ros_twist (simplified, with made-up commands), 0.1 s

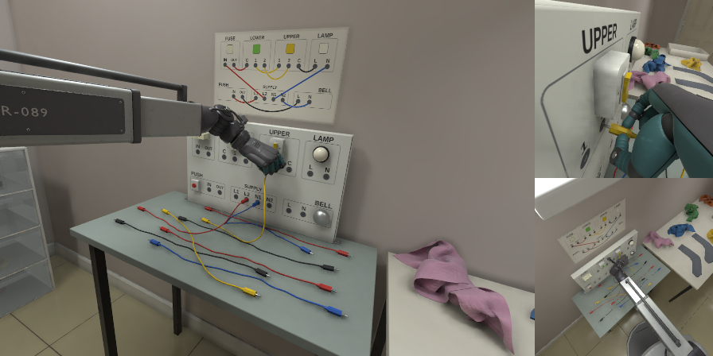R 801 55 983, 53 7 -84, 26 -96 9, 0, tips 18 36 104, 19 59 104, 7 33 73, -8 30 66, -17 31 58. Base. Camera 239 -446 1191, 70 65 -29, 70 -71 8

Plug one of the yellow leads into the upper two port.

twist: {linear: {x: 0.008, y: 0.004, z: 0.021}, angular: {x: 0.00, y: 0.00, z: 0.00}}
gripper: {position: 0.000}
thumb: {thumb_x: 0.003, thumb_y: 0.037, thumb_z: -0.029}
index: {index_x: 0.002, index_y: -0.024, index_z: -0.014}
middle: {middle_x: 0.000, middle_y: 0.000, middle_z: 0.000}
ring: {ring_x: 0.000, ring_y: 0.000, ring_z: 0.000}
little: {little_x: 0.000, little_y: 0.000, little_z: 0.000}
cmd_vel: {linear: {x: 0.000, y: 0.000}, angular: {z: 0.00}}
